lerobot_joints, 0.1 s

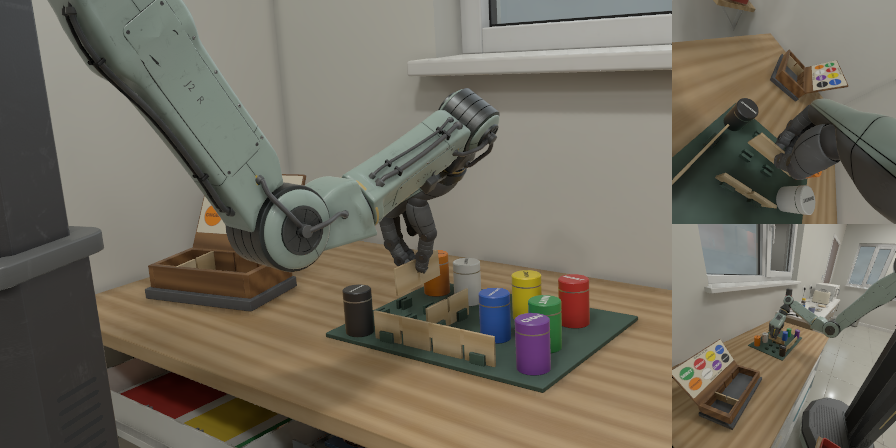R joints 26 25 85 39 -103 -91, 619 -121 904, 17 -5 -98, 28 96 0, 0, tips 19 47 148, 30 65 150, 8 64 149, -14 50 69. Torso joints 692. Base. Camera -542 -577 1274, 87 44 -23, 43 -90 -8
{"j1.pos": 25.7, "j2.pos": 24.6, "j3.pos": 85.3, "j4.pos": 39.3, "j5.pos": -103.4, "j6.pos": -91.0, "grip.pos": 0, "thumb_x.pos": 19.4, "thumb_y.pos": 46.9, "thumb_z.pos": 147.8, "index_x.pos": 29.8, "index_y.pos": 64.5, "index_z.pos": 149.5, "middle_x.pos": 8.0, "middle_y.pos": 64.5, "middle_z.pos": 149.2, "ring_x.pos": -13.8, "ring_y.pos": 50.4, "ring_z.pos": 68.6, "t1.pos": 692.3, "forward.pos": 0.0, "left.pos": 0.0, "turn_left.pos": 0.0}

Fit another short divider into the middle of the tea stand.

{"j1.pos": 24.7, "j2.pos": 25.1, "j3.pos": 87.7, "j4.pos": 39.7, "j5.pos": -105.3, "j6.pos": -88.8, "grip.pos": 0, "thumb_x.pos": 21.6, "thumb_y.pos": 64.0, "thumb_z.pos": 141.9, "index_x.pos": 28.5, "index_y.pos": 56.1, "index_z.pos": 145.6, "middle_x.pos": 7.3, "middle_y.pos": 56.1, "middle_z.pos": 145.0, "ring_x.pos": -13.8, "ring_y.pos": 51.1, "ring_z.pos": 67.4, "t1.pos": 692.3, "forward.pos": 0.0, "left.pos": 0.0, "turn_left.pos": 0.0}
